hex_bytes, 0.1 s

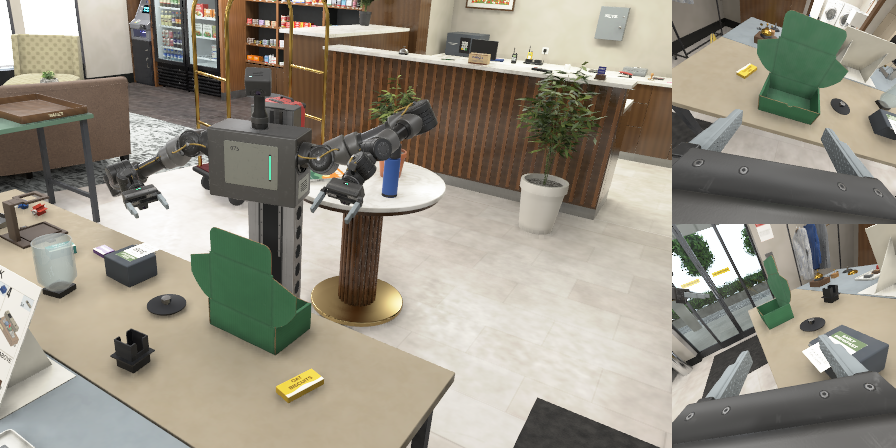R -583 731 1712, 61 18 -78, -79 11 -60, 93. L 17 640 1538, -45 50 -74, -87 -5 50, 110. Base. Camera 904, 2 40 92, 100 -5 0

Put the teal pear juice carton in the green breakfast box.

8118D77C47477B386030D800800800800800800000800800800
